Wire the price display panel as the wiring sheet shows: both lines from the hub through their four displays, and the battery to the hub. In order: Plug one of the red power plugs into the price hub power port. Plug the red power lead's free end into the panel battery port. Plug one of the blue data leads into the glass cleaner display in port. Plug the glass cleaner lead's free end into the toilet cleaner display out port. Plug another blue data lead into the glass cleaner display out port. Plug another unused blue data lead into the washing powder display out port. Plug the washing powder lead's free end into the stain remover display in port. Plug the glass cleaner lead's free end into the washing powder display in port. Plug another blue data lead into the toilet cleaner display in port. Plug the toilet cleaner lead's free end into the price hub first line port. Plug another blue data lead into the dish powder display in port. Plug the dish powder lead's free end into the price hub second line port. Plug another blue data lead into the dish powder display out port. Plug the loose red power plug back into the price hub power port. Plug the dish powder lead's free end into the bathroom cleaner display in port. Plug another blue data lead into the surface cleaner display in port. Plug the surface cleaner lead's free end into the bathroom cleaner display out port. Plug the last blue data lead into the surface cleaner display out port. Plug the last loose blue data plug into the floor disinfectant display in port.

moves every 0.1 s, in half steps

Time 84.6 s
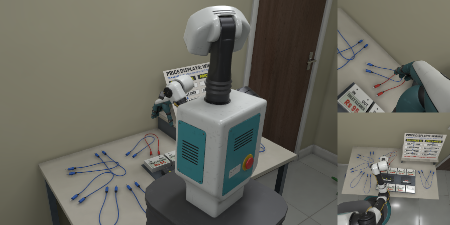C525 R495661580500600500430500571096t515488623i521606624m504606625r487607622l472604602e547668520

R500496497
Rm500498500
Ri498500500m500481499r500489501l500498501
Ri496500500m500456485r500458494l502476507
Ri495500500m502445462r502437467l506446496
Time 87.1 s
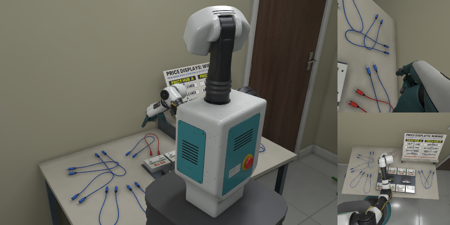C525 R486678599501594534400503495072t515488623i515606624m506544574r490540566l479539560e549664527

R496500505504492501500
R500498500
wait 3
R500496497
hold
R499494494
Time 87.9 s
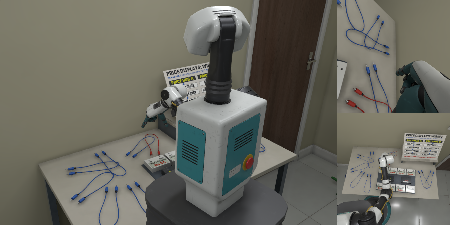C525 R486678600500594535400503493072t515488623i515606624m506544574r490540566l479539560e549664527

R499492494
hold
hold
hold
R493520502502498501500t500506502i500494502
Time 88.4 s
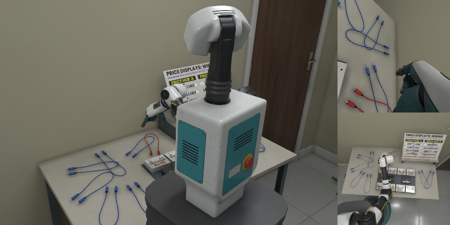C525 R485678599500594535400503493072t515488623i515606624m506544574r490540566l479539560e549664527

R488546506500498503500t500512501i500489501
R484574508i500488501
R482590506500498503500t500510499i500489496
R485598506t500509494i500488488
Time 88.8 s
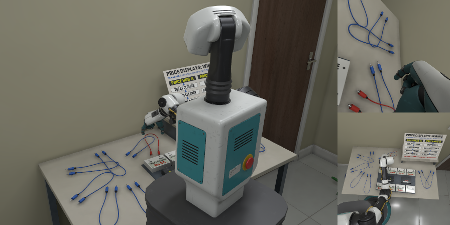C525 R482692602498594535400501492052t515501624i515591625m506544574r490540566l479539560e547665525

R488590506500498503500t500512488i500487483
R493572505t501511484i501490487
R498554506t501510488i501490494
R500528503t501512493i501490498
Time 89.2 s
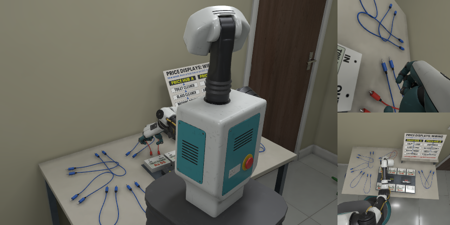C525 R481708603497594535400500491029t516516609i516575608m506544574r490540566l479539560e545666523

R498508499t500510498i501489500
Rt501511499i501495500
Rt500505500i500499500
Rt500501498i501494497m500500499r500500499l500500499
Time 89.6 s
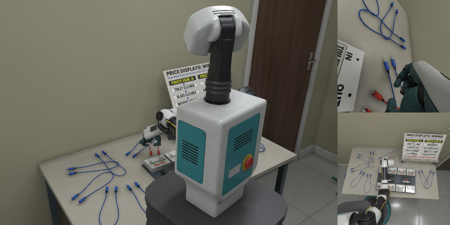C525 R480710604497594535400500491012t517528607i517566608m506544574r490540566l479539560e545666523

Rt500499500i500498500m500500501r500501500l501500500
Rt501501500m500500501
Rt500502500i500498500
R499504502t500502500i500501500
